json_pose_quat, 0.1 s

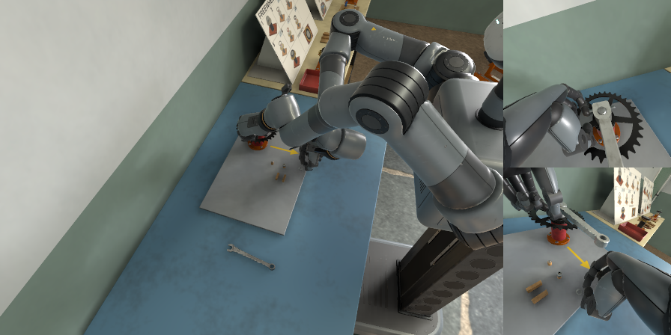R 413 -74 859, 29 18 -94, 31 -95 -9, 0, tips 17 39 107, 24 50 109, 6 44 69, -13 41 62. L 579 -111 930, -4 -36 -93, -100 -6 7, 4, tips 17 -32 108, 25 -60 108, 6 -44 75, -13 -40 66. Camera 403 590 1682, 16 -59 -79, -97 -23 -3
{"right": {"position": [0.413, -0.074, 0.859], "rotation": [0.070, -0.974, -0.147, -0.159], "gripper": 0.000, "thumb": [0.017, 0.039, 0.107], "index": [0.024, 0.050, 0.109], "middle": [0.006, 0.044, 0.069], "ring": [-0.013, 0.041, 0.062]}, "left": {"position": [0.579, -0.111, 0.930], "rotation": [0.148, 0.719, -0.670, 0.110], "gripper": 0.004, "thumb": [0.017, -0.032, 0.108], "index": [0.025, -0.060, 0.108], "middle": [0.006, -0.044, 0.075], "ring": [-0.013, -0.040, 0.066]}}

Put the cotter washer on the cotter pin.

{"right": {"position": [0.416, -0.072, 0.859], "rotation": [0.065, -0.968, -0.205, -0.130], "thumb": [0.017, 0.033, 0.108], "index": [0.025, 0.058, 0.109], "middle": [0.006, 0.044, 0.072], "ring": [-0.013, 0.040, 0.064]}, "left": {"position": [0.579, -0.112, 0.930], "rotation": [0.147, 0.719, -0.670, 0.109], "index": [0.025, -0.061, 0.108], "middle": [0.006, -0.044, 0.074]}}
